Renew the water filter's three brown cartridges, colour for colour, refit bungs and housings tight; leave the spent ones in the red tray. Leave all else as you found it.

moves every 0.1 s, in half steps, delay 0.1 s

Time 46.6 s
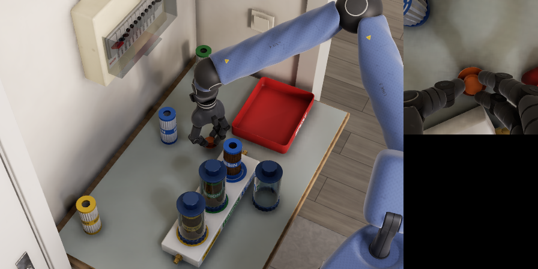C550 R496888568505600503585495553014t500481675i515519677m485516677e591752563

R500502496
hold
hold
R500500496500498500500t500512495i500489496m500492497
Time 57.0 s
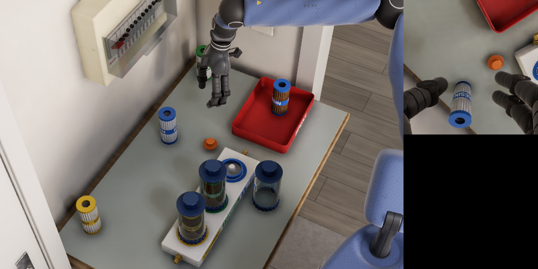C550 R492854588480597488541498409066t500455677i515544679m485543678e618756571

R393498462496512512500
R395498464496512512500e440526501
R409496468496512512500e454526501
R431496473498512512500e470526505
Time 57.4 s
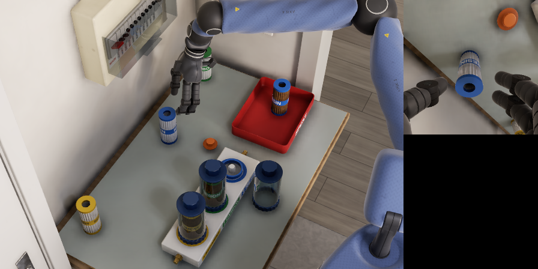C550 R470854581472595487533497406066t500455677i515544679m485543678e604761571

R464496485498508510500e492522508
R488496494
hold
hold
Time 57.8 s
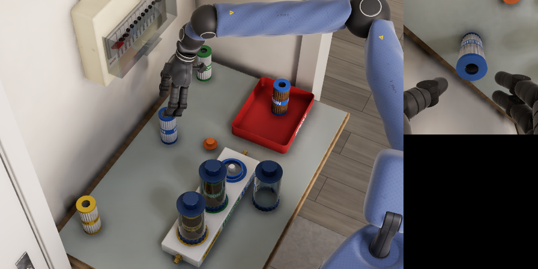C550 R463854579467594488529498404066t500455677i515544679m485543678e600764572

R498520496
R498540496
R498554498
R500550498
